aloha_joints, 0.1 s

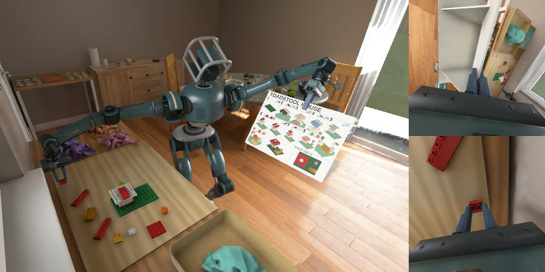R joints 71 96 -91 30 -71 81 97, 140 -821 72, 0 0 -100, 27 -96 0, 24. L joints 132 39 -112 50 138 -100 34, 542 279 430, 13 -48 -87, 24 -83 50, 3. Torso joints 300. Base. Camera 1205 -594 828, -77 40 -50, 44 90 3
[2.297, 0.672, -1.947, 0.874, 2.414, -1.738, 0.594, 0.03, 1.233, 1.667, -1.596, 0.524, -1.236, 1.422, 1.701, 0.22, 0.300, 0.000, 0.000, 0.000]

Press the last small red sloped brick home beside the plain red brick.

[2.298, 0.670, -1.945, 0.867, 2.418, -1.741, 0.593, 0.00, 1.318, 1.750, -1.327, 0.682, -1.535, 1.602, 1.810, 0.12, 0.299, 0.000, 0.000, 0.000]
